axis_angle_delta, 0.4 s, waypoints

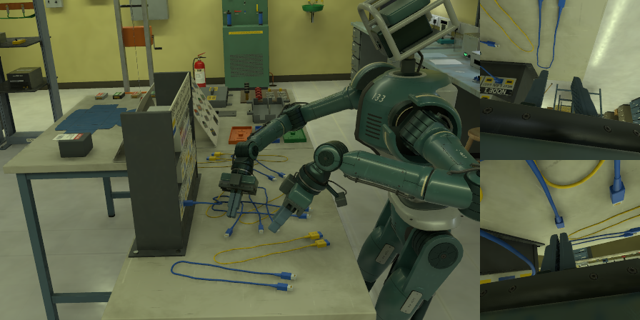R 536 45 915, 24 66 -71, -94 33 -1, 3. L 421 370 1059, 56 -14 -82, 26 97 1, 37. Base. Camera 481 1387 1615, 2 -93 -37, -100 0 -3

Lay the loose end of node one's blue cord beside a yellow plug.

right position: 0.6 2.1 -2.1; rotation: -0.84 0.53 -0.13 3.0; gripper: 0.6
base: 0.0 0.0 0.0
